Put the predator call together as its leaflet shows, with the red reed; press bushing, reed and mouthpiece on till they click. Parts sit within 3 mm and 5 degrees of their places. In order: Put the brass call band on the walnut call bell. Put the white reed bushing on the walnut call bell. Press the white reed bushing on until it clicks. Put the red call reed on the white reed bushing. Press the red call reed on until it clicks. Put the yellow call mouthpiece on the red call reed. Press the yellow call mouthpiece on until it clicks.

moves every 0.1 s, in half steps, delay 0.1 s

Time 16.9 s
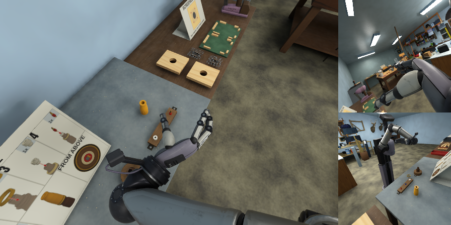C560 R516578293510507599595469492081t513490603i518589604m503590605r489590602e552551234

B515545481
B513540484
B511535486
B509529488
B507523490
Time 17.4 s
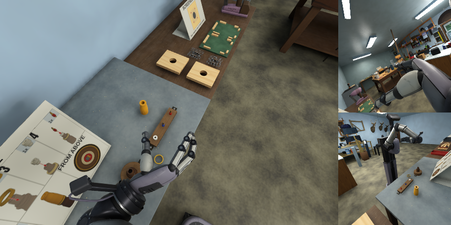C560 R506578280517506598594469486081t513490603i518589604m503590605r489590602e539551219

B506516493
B504510496
hold
hold
hold
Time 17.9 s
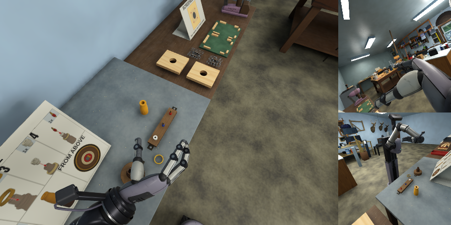C560 R503579277519507598594469484081t513490603i518589604m503590605r489590602e534551215

hold
hold
hold
Rm500499500
Ri498500500m500484499r500491501
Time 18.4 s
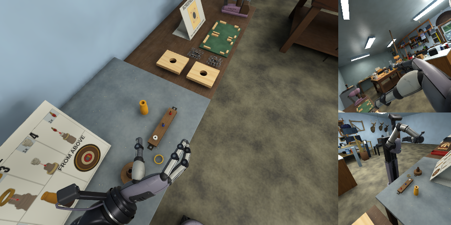C560 R504578277519507598594469484081t513490603i518589604m503590605r489590602e534551215

Ri496500500m500463488r500464495
Ri496500500m501452468r502446473
Ri497500500m502462463r502455456
Rm502482471
Rm501495487r501495479
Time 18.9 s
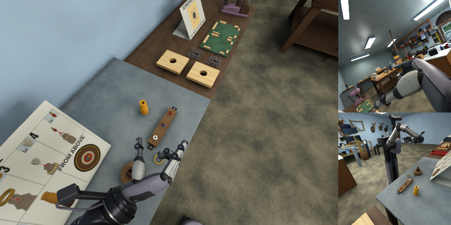C560 R504578277519507598594469484063t513490603i514589604m504541579r491538580e534551215

Rm500498494
Rt500501500m500500496r500500495
R502510499496496500500t500508501i499492501
R503526501490488497500t500511498i499489497
R506548504481480495500t500514492i500487493
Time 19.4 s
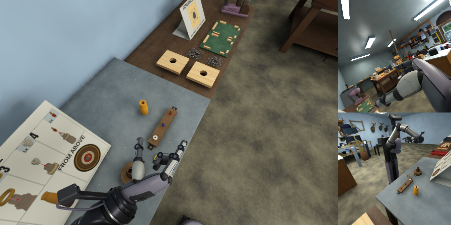C560 R504579277518507598594469485054t513494604i513584605m505537563r491533556e534551215

R507568508474470493500t500512489i500490490
R511582511469466493500t501513497i501491500m500500499r500500499
R512590513467462492500t500499499i500499496r500501500
R512594513465462493500t500501499i500498499
R510594513464460491500t500510495i501488495m500500498r500500499
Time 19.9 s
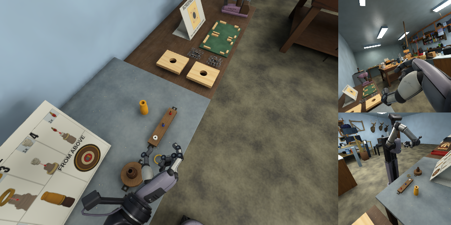C560 R504593279499524597593464510032t513509598i513570598m505537562r491534555e538548217

R509596511464460491500t500499497i500500496m500500501r500499500
R510596513464460491500t500502501i500498499m500500501
R510596513464460491500t500508499i501492497m500500499r500500498
R510596513464460491500t500499500i500501500m500500501r500501500
R510596513464460491500t500506498i501494497m500500498r500501499
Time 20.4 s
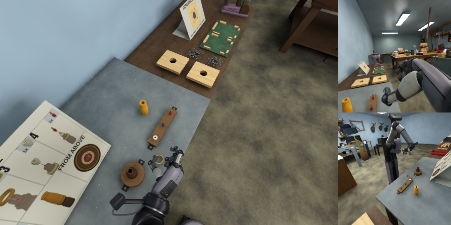C560 R505613282477546586584464541022t513515595i514562594m505537561r491534554e542547224

R510596513464460491500t499492497i499509499m500500501r500500502
R509594516464460491500i499507499
R509594516464462491500t500493498
R507594517464462491500
R507596517464460491500
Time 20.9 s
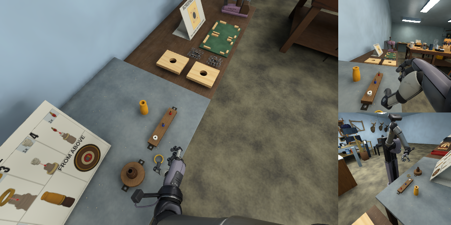C560 R506632285461566564567473569032t512509592i513570592m505537562r491534556e546548234

R509598516464460491500
R509598516464460491500
R509596516464460491500
R507592517465462493500
R506582515469466493500
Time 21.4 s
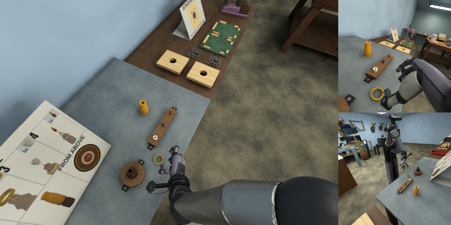C560 R507651287452580535545488588033t513508592i513570592m505537562r491534556e550553246

R505568511475472493500
R505546507483480496500
R501526502490488497500
R502510499
hold
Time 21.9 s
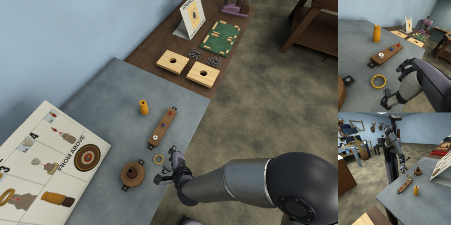C560 R508662289451585516531500595033t513508592i513570592m505537562r491534556e553558255

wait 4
R498496496
hold
hold
hold
R497500499
R488512503
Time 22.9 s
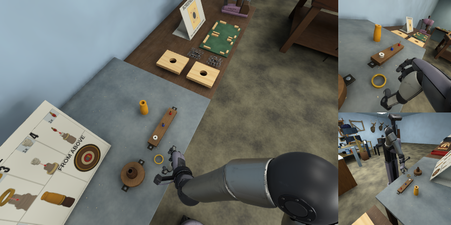C560 R508662289451586515530500595033t513508592i513570592m505537562r491534556e553558256

R475526508
R465538510
R460544512
R465544510
R473538507
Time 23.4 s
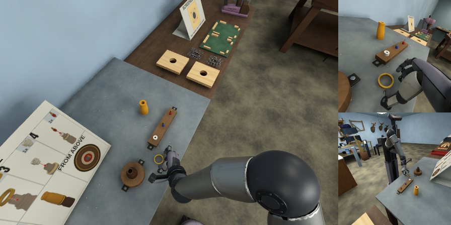C560 R503668290451586516530500595033t513508592i513570592m505537562r491534556e549563257

R484526504
hold
hold
Rt499504499i500496499
Rt500505499i501495499
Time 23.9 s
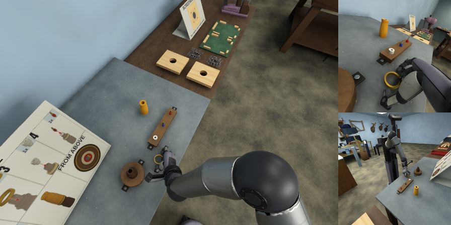C560 R500671291451586516530500595033t514508591i513570592m505537562r491534556e545567259

hold
Rt500506500i501495501
Ri500495501
hold
Rt499500500i500495500
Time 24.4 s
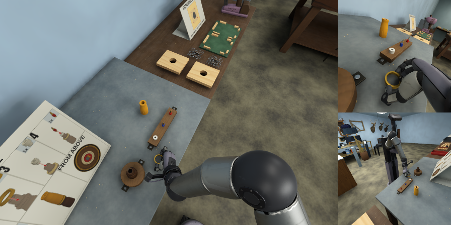C560 R500672291451586516530500595023t514515591i514564591m505537562r491534556e545568259

Ri500498500r500500499
Rt499502499i500496499m500500497r500500497
Ri500497499
Rt499504499i500496499
Rm500500497r500500498
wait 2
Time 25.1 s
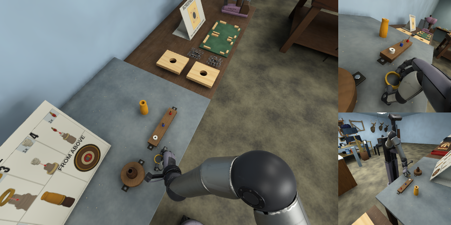C560 R500672291451586516530500595021t514515590i514562591m505537558r491534552e545568259

R501490497m500500497r500500498
R501478497
R498462496
R495446493t500501500r500501499
R487426484500496500500i500497500m500500501
R477410475500494500500r500501500
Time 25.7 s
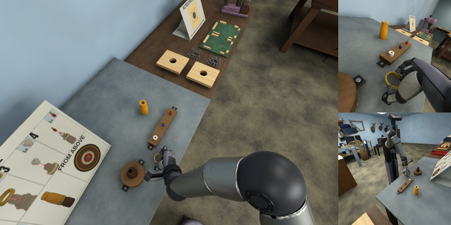C560 R500668291451586516530500595021t514516590i514562591m505537555r491534550e546564257

R461400462500490500500
R447404450500486500500m500500501r500500501
R433424436500482500500
R427452431500478500500
R431476435500480500500
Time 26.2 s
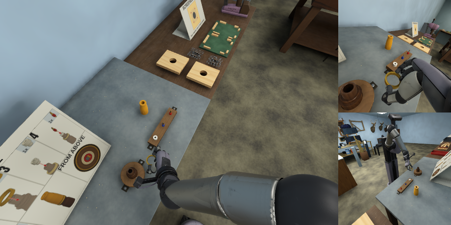C560 R493651284450586512524500597022t514515591i513563592m505537556r491535550e549553246

R443488445500484500500
R463496463
R481498480501494502500
hold
R498498496
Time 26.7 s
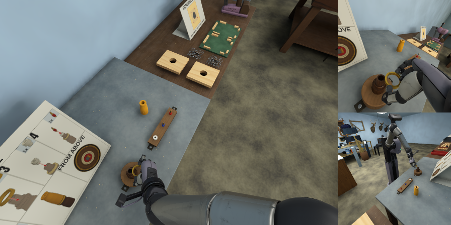C560 R483648275449586507514500599022t514515591i513563592m505537557r491535550e545551240

hold
hold
R487498499
R472500500501500497500
R464502502
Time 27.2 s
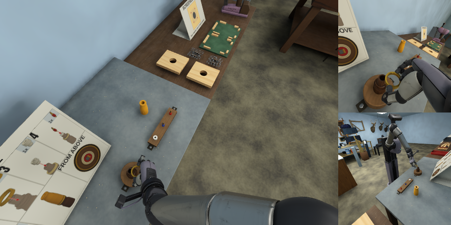C560 R482648275448585507514500599022t514515591i513563592m505537557r491535550e545552240

R464506502
R472508500
R483510500
R491516499
R497524499
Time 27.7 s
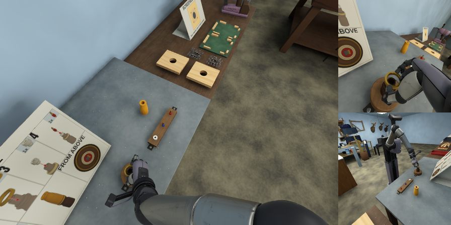C560 R476650275449586507514499599022t514515591i513563592m505537557r491535550e541554239

R499530498
R499532498
R501530497
R501524497
R501520497
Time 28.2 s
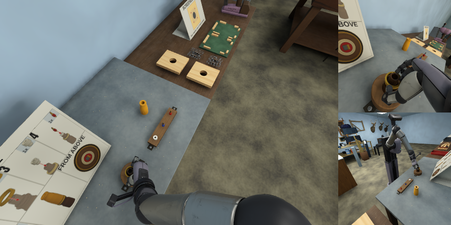C560 R476655276449586507514500599022t514515591i513563592m505537557r491535550e537557241

R499514498
hold
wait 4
Rt500501501i500498501m500500501
Rt501497506i499503507r500500501
Rt500489512i498515513m500500503r500500502
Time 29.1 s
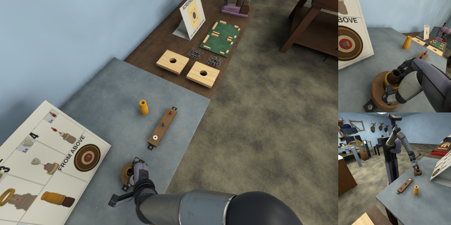C560 R476658276449586507514499599022t514515591i513563592m505537557r491535550e536559242

Rt499481512i498523510m500500504r500499503
Rt499479507i501519505m500500505r500499504
Rt499484502
hold
Ri500503500r500500501
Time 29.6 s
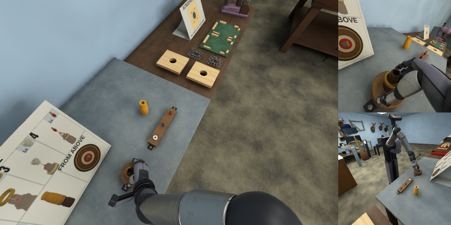C560 R476658275449586507514499599055t513493604i512586604m505537562r491534555e536559242

R500500500m500500501
Rt500499500
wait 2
R506478498
R514458497t500505501i500492501
R538446502500504500500t500514501i500483501
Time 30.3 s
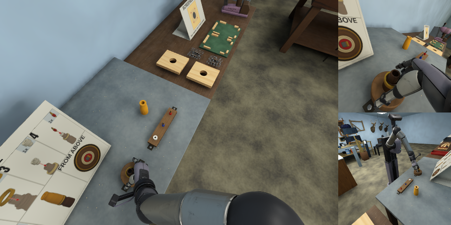C560 R476657276449586507514499599061t513489603i513589604m505536563r491534555e536559242

R564450509501508502500i500484501
R592464519501514502500i500487500
R610480533502518504500i500487500
R614492551502524504500t500503498i500489500
R608500570500528506500t500510499i500495500
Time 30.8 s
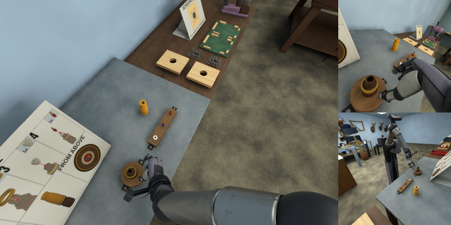C560 R490649279449585511521499598035t513504605i513566605m505537563r491534555e547552242

R588508589500530506500t500512500i500497500
R564516606502530506500t500507500i500500501
R535528613502528506500t500502500i501494499m500500499r500500499
R511536612502526504500t500501500i500499500r501500500
R497536594502522504500t500502500i500497499r501500500
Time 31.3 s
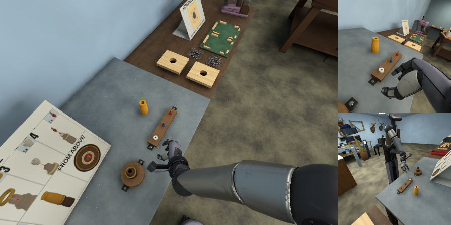C560 R504651296448583520537500593023t513514604i513562606m505537563r491534555e555553250

R491530573502516504500t500507499i500495499m500500498r500500499
R492518544t500501500i499500500m500500501r499500500
Rt500505500i500497500m500500499r499500499
R499502507t500500501i500504501m500500501r500500501
hold
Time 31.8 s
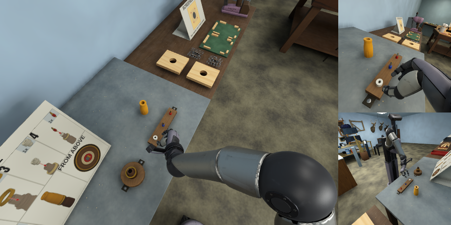C560 R503657310449582526546500589016t513518604i513558605m505536561r491534555e551560256

Rm500500501
hold
R497500499
R485514506
R473530513502502499500
R466542516
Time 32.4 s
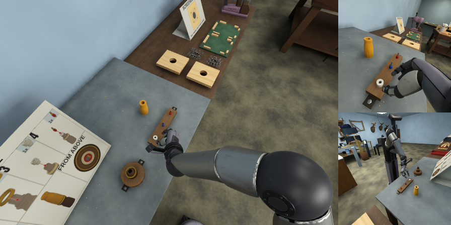C560 R502658311449582526546500589018t513518605i513561605m505536562r492534556e551561257

R469544515
R478532509500500500500
hold
hold
Rt499506500i499496500
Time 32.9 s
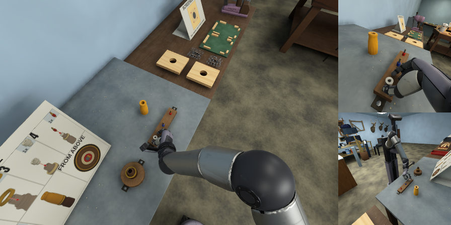C560 R497664313449582527547500588018t513518605i513561605m505536562r492534556e545568259

Rt499507500i499495500
Ri500495500
Rt499506499i500494500
Rt499506500i501494500
Ri500494500
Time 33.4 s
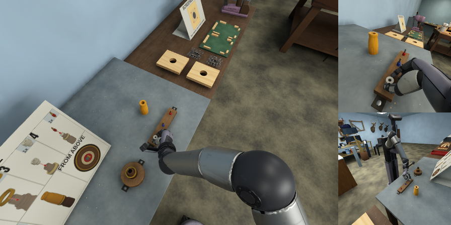C560 R497664313449582527547500588010t514523605i513556606m505536562r492534556e544568259

Rt499500500i501494500
Rt499505498i500495498
Rt500511496i502489496m500500498r500500498
Rt501518494i503485494m500500497
Rt501519494r500500497
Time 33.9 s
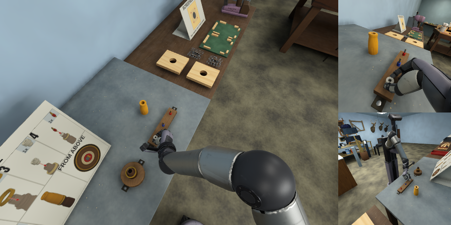C560 R497664313449582527547500588007t514525605i513551605m505537561r492534555e545568259

Rm500500497
Rt500517494i501485494m500500497r500500498
Rr500500498
Rm500500497r500500498
hold
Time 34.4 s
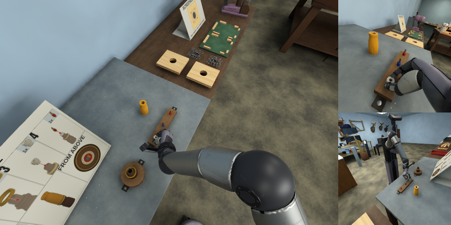C560 R497664313449582527547500588005t514526604i513551605m505537557r492534551e544568259

Rt501516495m500500497r500500498
R501496497
R501480497
R500460494m500501498r500501498
R494432479500498500500
R487414458500496500500
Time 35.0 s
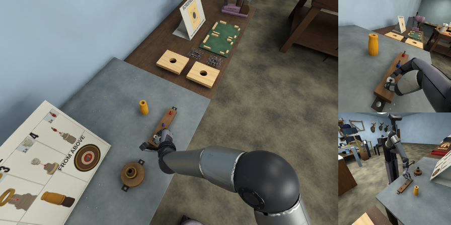C560 R497663313449582527547500588005t514526604i513551605m506537554r492534549e545567258

R477402434500492500500
R468400411500488500500r500501499
R462418390500486500500
R455442374502484499500
R453468364502482499500
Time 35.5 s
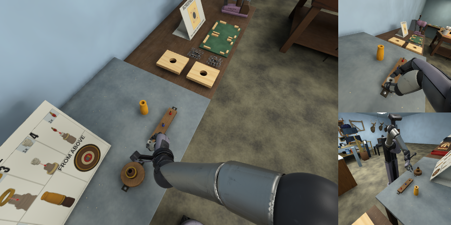C560 R492645299448582523541500591006t514526604i513551605m506538552r492536547e549554247

R452484366500482500500
R459494383500484500500
R469498407500488500500
R480498439
hold
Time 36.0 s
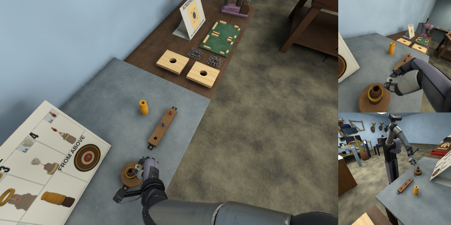C560 R484642276446582519532499595006t514526604i513551605m506538552r492536547e546549237

hold
hold
hold
R487500501
R474500504
R466504507
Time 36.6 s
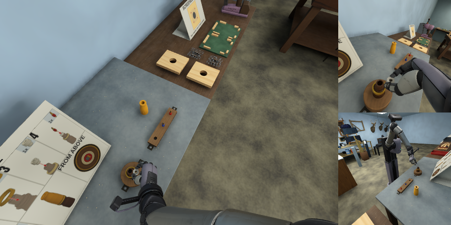C560 R483642274445582518531499595006t514526604i513551605m506538552r492536547e545549235

R466508507
R474512506501500502500
R484514502
R492518501
R497518499
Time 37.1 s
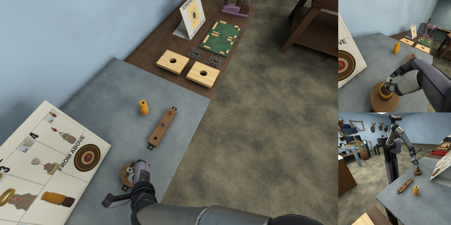C560 R477644275445582518531500595006t514526604i513551605m506538552r492536547e541552236

R499518498
R501518497
hold
hold
hold
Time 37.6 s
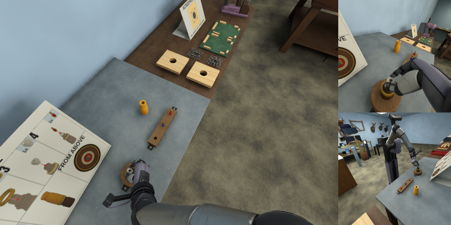C560 R477647275445581518531500595006t514526604i513551605m506538552r492536547e539554237

hold
hold
R499500498
Rt500509498i501493498
Rt499500500i500499500
Rt500498500i500501500
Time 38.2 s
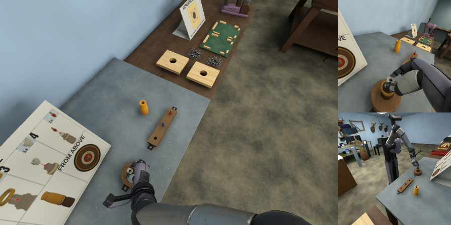C560 R477647275445581518531499595006t514525605i513551605m506538552r492536547e539554237

Rt500497500i500502500
Rt500497500i500504500
Rt500497500i500504500
Rm500500501r500500501
Ri500502500m500499505r500499504
hold
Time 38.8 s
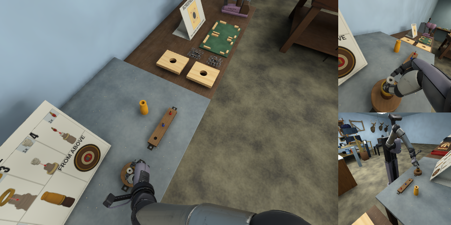C560 R477648275445581518531500595013t513521605i513556605m506538553r492536547e538554237

Ri500501500m500500505r500499505
Rt499500500m500500505r500499505
hold
Rm500499503
Rm500500502r500500501
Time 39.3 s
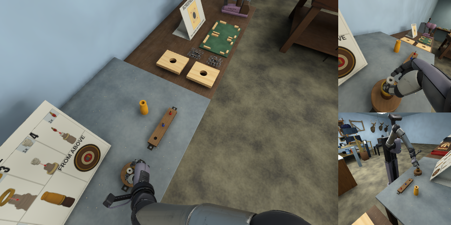C560 R477648275445581518531500595014t513520605i513558605m506537561r492534554e538554237

Rr500500501
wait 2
R501486497499500498500
R503474497t500505500i500496500
R503474497497500499500t500506500i500495500
Rt500506500i500495500
Rt500506500i500494500
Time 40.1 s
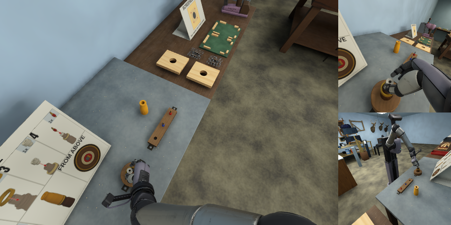C560 R477645275445582518531500595010t513524605i513555606m506537562r492534555e540553236

R501496497t500505500i500494500
Rt500505500i501494500
Rt500505500i501494500
Rt500506500i501494500
R499500498t500506499i501495499
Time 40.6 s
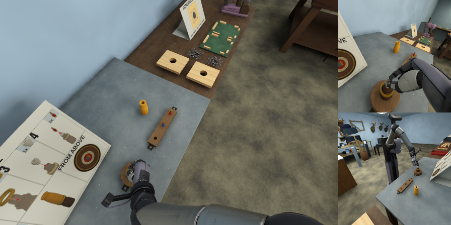C560 R477644275445582517531501595000t513531605i514547606m506537562r492534555e541552236

R499506498i500495498
R499512498t500509497i501491497m500500498r500500498
R497520499t501505498i501494498m500500497
R497526499t500508497i501491497r500500497
R496532502t500511496i502487495m500500497
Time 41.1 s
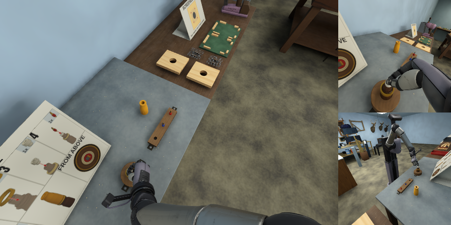C560 R477645275445582517531500595000t514536604i514544606m506537560r492534554e540552236

R494536500m500500497r500500498
R494536502r500500498
Rm500500497r500500498
Rr500500498
hold
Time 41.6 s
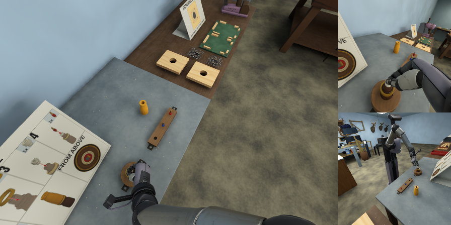C560 R477645275444581519531499595000t515535604i514543605m506537556r492534551e539553237

R493504505499500498500m500500498r500500498
hold
hold
R494506502500500500500m500501499r500501499
hold
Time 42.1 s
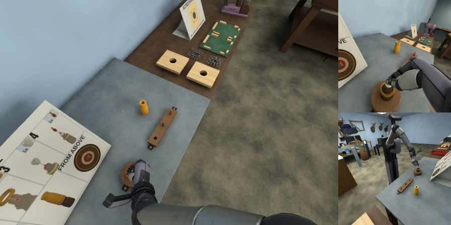C560 R477645275444581518531500595000t514535605i514543605m506537554r492534549e540553237

R496504502
R498504501t500511495i502489495r500501499
R497502499
R499500498t500510495i502490495
R503496501i502491496
